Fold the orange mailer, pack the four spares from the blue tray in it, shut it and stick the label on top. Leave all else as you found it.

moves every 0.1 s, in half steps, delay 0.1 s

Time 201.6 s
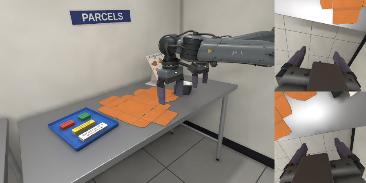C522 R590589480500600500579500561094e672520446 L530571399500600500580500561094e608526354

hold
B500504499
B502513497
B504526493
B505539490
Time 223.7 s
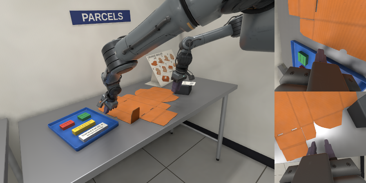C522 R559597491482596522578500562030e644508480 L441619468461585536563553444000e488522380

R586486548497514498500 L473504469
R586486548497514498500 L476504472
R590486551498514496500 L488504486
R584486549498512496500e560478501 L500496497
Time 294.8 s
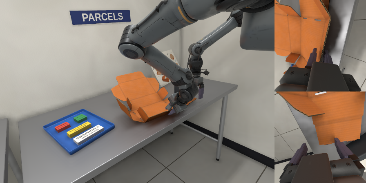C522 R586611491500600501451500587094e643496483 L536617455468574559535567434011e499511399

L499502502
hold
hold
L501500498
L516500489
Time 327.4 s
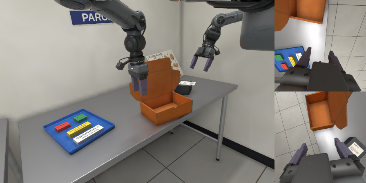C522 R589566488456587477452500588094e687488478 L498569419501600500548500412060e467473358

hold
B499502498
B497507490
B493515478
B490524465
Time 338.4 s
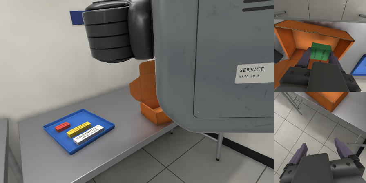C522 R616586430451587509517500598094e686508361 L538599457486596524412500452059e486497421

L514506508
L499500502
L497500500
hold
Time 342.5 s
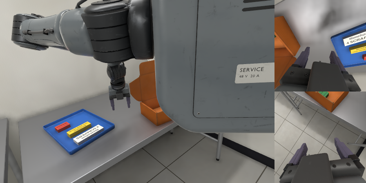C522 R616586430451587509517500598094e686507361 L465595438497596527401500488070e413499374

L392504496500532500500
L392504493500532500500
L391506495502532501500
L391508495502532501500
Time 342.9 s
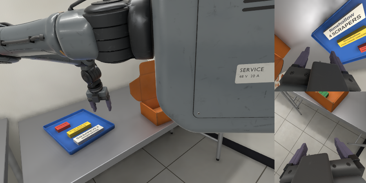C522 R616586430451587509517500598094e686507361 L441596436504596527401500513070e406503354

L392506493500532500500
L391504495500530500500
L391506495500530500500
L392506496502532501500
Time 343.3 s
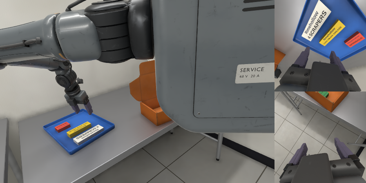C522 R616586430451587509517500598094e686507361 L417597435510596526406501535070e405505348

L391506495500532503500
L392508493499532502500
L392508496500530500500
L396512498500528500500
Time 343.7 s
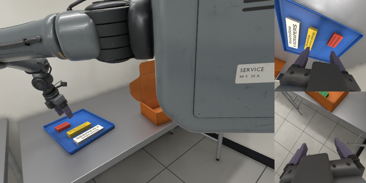C522 R616586430451587509517500598094e686507361 L393599434516596523418500557070e406504355

L420534506500520503500
L448552516500510503500
L476540509
hold
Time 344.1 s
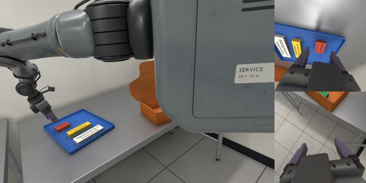C522 R615586430451587509517500598094e686507361 L378605435519596520426500567070e410506367

L496502499
L497500500500500500500
hold
hold
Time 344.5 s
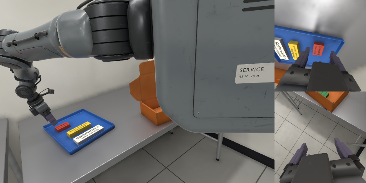C522 R616586430451587509517500598094e686507361 L377607436519596520426500567070e411507369

hold
hold
hold
L501500498
hold
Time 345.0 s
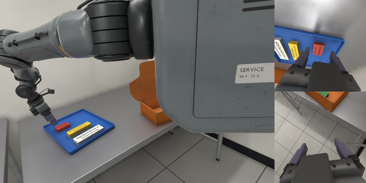C522 R616586430451587509517500598094e686507361 L377607436519596520426500567070e411507369

hold
hold
L512536507500500500492
L524568511
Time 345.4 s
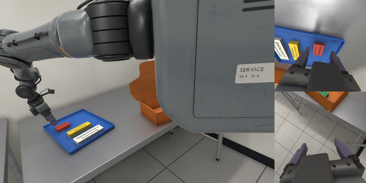C522 R615586430451587509517500598094e686507361 L378610436519596520426500567070e411508370

L524566508
L508544503
L497522500
L497506500502500501480
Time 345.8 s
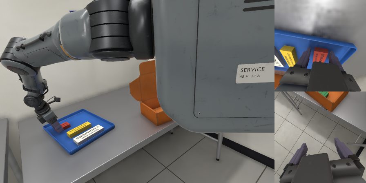C522 R616586430451587509517500598094e686507361 L380621437519596520426500567062e414514373

L502500501
hold
hold
L498456499
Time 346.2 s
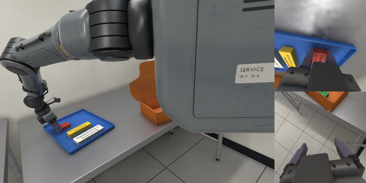C522 R616586430451587509517500598094e686507361 L381621437518596521426500567044e413513373

L504414495500498500497
L528412496500494500500
L562432497498486499500
L588458500498476499500
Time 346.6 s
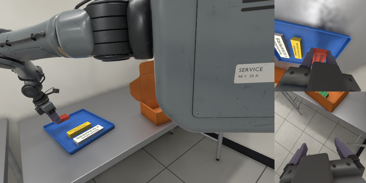C522 R615586430451587509517500598094e686507361 L387604436517596522422500563044e408505361

L597478501500468500500
L597488501500466500500
L599488503501466498500
L600488504501464498500
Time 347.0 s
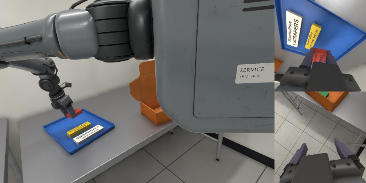C522 R616586430451587509517500598094e686507361 L409600437511596525409499541044e405504351

L599490503498464499500
L599492503498464499500
L600492501501464498500
L600490501501464498500
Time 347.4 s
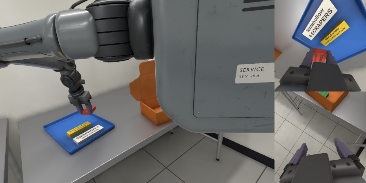C522 R616586430451587509517500598094e686507361 L431598437503596528401499515044e406504353

L597490501498464499500e513494553
Re501506498 L598490504498464499500e518490569
L600490504500464500500e525490579
L597490501500464500500e533488588
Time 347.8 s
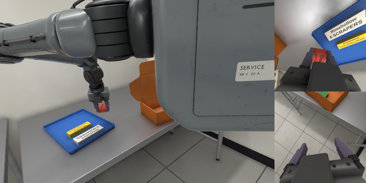C522 R616586430451587509517500598094e686508361 L453596438496596527401499487044e410502367

L598494500498464499500e544488597
L598496504500464500500e559492601
L600500504500464500500e573492606
L602500505500470500500e582494600
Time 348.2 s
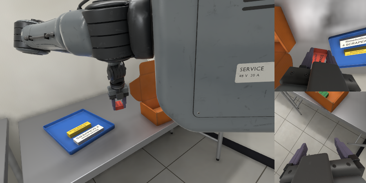C522 R615586430451587509517500598094e686508361 L472595438490596526407500464044e418500383

L601500509500478500500e589490591
L599500518e595482583
L598500530e595482570
L595500540e592492558
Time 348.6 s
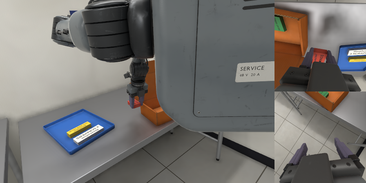C522 R616586430451587509517500598094e686508361 L497595442486596524412499452044e443497407

L592500548e595490550
L588500552e598480543
L586500556e594492534
L587500557e592506528
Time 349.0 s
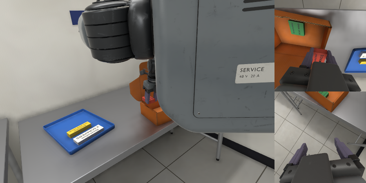C522 R616586430451587509517500598094e686508361 L514595452486596524412499452044e460495415

L585506557e590512521
L571516565501498498500e585516514
L553526566
L528520542
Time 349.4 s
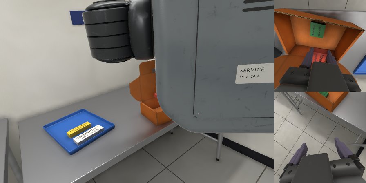C522 R616586430451587509517500598094e686508361 L533599467486596524413500451044e484499421

L507506513
hold
hold
hold
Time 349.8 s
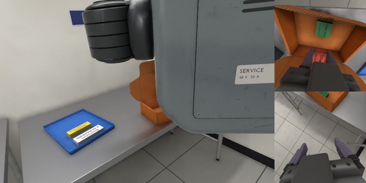C522 R615586430451587509517500598094e686508361 L534599469486596524413500452044e486500421

hold
hold
L500500503
hold
hold
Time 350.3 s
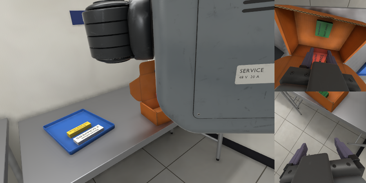C522 R616586430451587509517500598094e686508361 L534599469487596524413500452044e486500421

hold
L501536498
L502574497
L501586496
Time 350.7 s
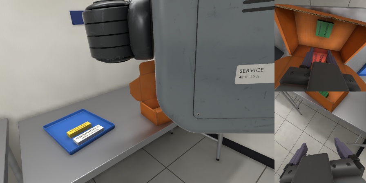C522 R615586430451587509517500598094e686508361 L534605469487596524413500451044e488505421

L500578500
L498558503
L498536503500500500511
L500514503
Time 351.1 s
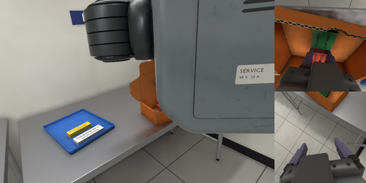C522 R616586430451587509517500598094e686508361 L534619469486596524413500451044e490512420

hold
hold
L500500500
hold
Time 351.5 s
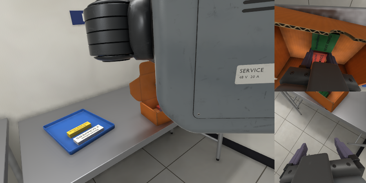C522 R616586430451587509517500598094e686508361 L534621469486596524413500451055e491514420

hold
hold
L501456498
L501410496
L489396491e462428504
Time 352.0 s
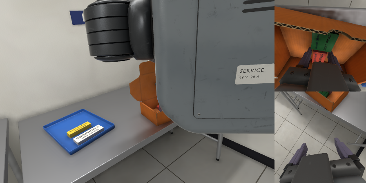C522 R616586430451587509517500598094e686508361 L534614469487596524413500451055e488508421

L473408479e453432499
L450434460
L432460448500500500506
L418482440
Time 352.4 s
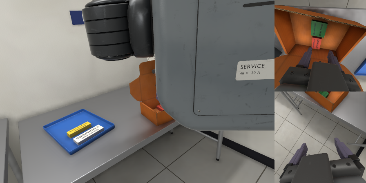C522 R616586430451587509517500598094e685507361 L526597462487596524413500451055e473496419

L415492437500502500500
L415500437499512502500
L415500440499524502500
L410498446500530500500
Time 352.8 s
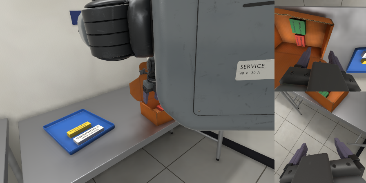C522 R616586430451587509517500598094e686507361 L507595449488596525409500458061e451494412

L406500451498534499500e391492429
L404500461497536500500
L402500473500534500500
L398500485500534500500e400530391
